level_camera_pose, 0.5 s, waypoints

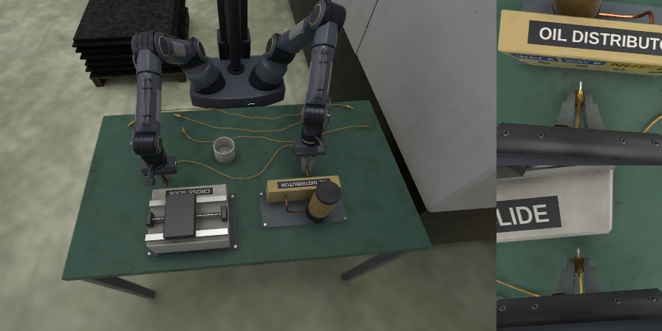R -297 869 463, 0 100 0, -100 0 -8, 12. L 223 867 510, 3 94 -35, -100 0 -8, 12. Base. Camera 1785, 0 86 52, 100 0 0
R426717366500600500400500492012 L556717377503594465400500492012 B500500500

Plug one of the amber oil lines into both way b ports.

R426721363500600500400500491000 L556720374503594466400500491000
